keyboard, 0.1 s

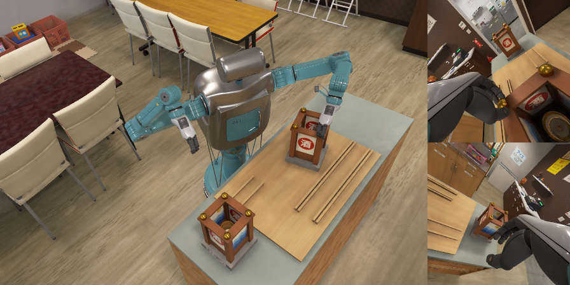R -180 946 883, 1 100 0, 42 0 -91, 35, tips 15 22 124, 24 72 125, 7 71 125. L 379 1047 1008, 0 100 0, 43 0 90, 17, tips 16 -31 124, 23 -64 125, 6 -63 125. Base. Camera 2101, -7 73 68, 100 10 0

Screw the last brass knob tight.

L> w1 e12 x15
